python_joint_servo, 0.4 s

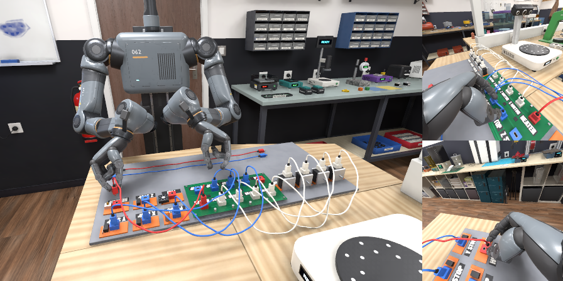R joints 19 18 -40 105 -16 -96 143, 596 -128 65, 64 26 -72, 11 -96 -25, 0, tips 13 34 123, 24 57 125, 6 45 64, -14 43 56. L joints 22 20 -38 107 -15 -107 130, 582 166 89, 52 -13 -85, -13 -99 7, 10, tips 17 -27 124, 25 -64 125, 6 -44 75, -13 -40 66. Torso joints 689. Base. Camera 1190 36 444, -90 17 -41, 19 98 -1
right.servo_j([0.331, 0.308, -0.690, 1.824, -0.288, -1.675, 2.499])
right.gripper.move(0.000)
right.move_thumb(0.013, 0.034, 0.123)
right.move_index(0.024, 0.057, 0.125)
right.move_middle(0.006, 0.045, 0.064)
right.move_ring(-0.014, 0.043, 0.056)
left.servo_j([0.387, 0.353, -0.666, 1.863, -0.268, -1.871, 2.265])
left.gripper.move(0.010)
left.move_thumb(0.017, -0.027, 0.124)
left.move_index(0.025, -0.064, 0.125)
left.move_middle(0.006, -0.044, 0.075)
left.move_ring(-0.013, -0.040, 0.066)
torso.move(0.689)
base.move(0.000, 0.000, 0.000)

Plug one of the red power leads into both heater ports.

right.servo_j([0.326, 0.305, -0.695, 1.819, -0.292, -1.669, 2.504])
right.move_thumb(0.018, 0.047, 0.120)
right.move_index(0.023, 0.044, 0.120)
right.move_ring(-0.013, 0.042, 0.056)
left.servo_j([0.369, 0.388, -0.659, 1.904, -0.248, -1.874, 2.199])
left.gripper.move(0.011)
left.move_index(0.025, -0.066, 0.125)
left.move_ring(-0.013, -0.040, 0.067)
